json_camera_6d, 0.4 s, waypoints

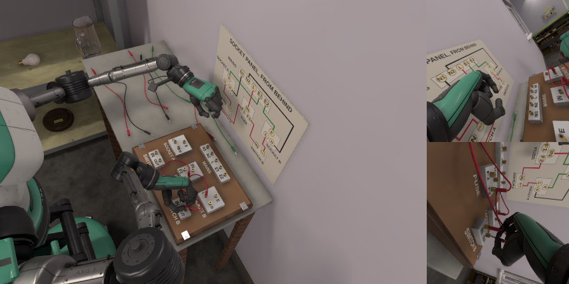R -72 195 865, 40 90 17, 82 -43 37, 0, tips 17 37 106, 19 54 108, 6 45 62, -10 43 56, -22 42 50. L -3 -76 956, 37 77 52, -72 -12 69, 5, tips 18 -32 106, 18 -62 108, 6 -43 74, -10 -40 66, -21 -39 60. Base. Camera 900, 10 -57 -82
{"right": {"position": [-0.072, 0.195, 0.865], "rotation": [-0.407, 0.009, 0.913, 0.823, -0.431, 0.371], "gripper": 0.000, "thumb": [0.017, 0.037, 0.106], "index": [0.019, 0.054, 0.108], "middle": [0.006, 0.045, 0.062], "ring": [-0.010, 0.043, 0.056], "little": [-0.022, 0.042, 0.050]}, "left": {"position": [-0.003, -0.076, 0.956], "rotation": [-0.588, 0.629, -0.509, -0.718, -0.115, 0.686], "gripper": 0.005, "thumb": [0.018, -0.032, 0.106], "index": [0.018, -0.062, 0.108], "middle": [0.006, -0.043, 0.074], "ring": [-0.010, -0.040, 0.066], "little": [-0.021, -0.039, 0.060]}, "base": [0.000, 0.000, 0.000]}

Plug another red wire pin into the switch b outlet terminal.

{"right": {"position": [-0.072, 0.195, 0.864], "rotation": [-0.409, 0.011, 0.912, 0.822, -0.431, 0.373], "gripper": 0.000, "thumb": [0.020, 0.042, 0.104], "index": [0.020, 0.048, 0.105], "middle": [0.006, 0.045, 0.062], "ring": [-0.010, 0.043, 0.056], "little": [-0.021, 0.041, 0.051]}, "left": {"position": [-0.003, -0.076, 0.956], "rotation": [-0.588, 0.629, -0.509, -0.718, -0.115, 0.686], "gripper": 0.006, "thumb": [0.018, -0.032, 0.106], "index": [0.018, -0.062, 0.108], "middle": [0.006, -0.043, 0.074], "ring": [-0.010, -0.040, 0.066], "little": [-0.021, -0.039, 0.060]}, "base": [0.000, 0.000, 0.000]}
